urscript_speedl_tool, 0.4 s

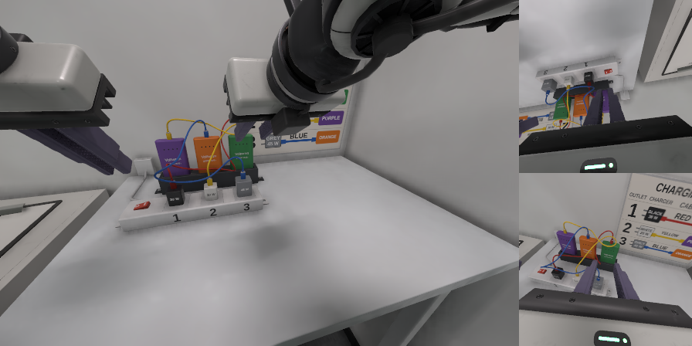R -15 77 333, -31 51 80, 93 0 36, 39. L -224 107 247, -13 75 65, -98 0 -20, 13. Base. Head -3 26. Camera 263, 0 44 90, 100 0 0

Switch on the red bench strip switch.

speedl(in_tool([-0.071, 0.164, -0.157, -0.23, -1.01, 0.23]), a=5) # right
rq_move(157) # right
speedl(in_tool([0.021, -0.004, 0.169, -0.08, -0.41, -0.08]), a=5) # left
rq_move(255) # left
set_base([0.000, 0.000, 0.000])
set_head([0.00, 0.00])
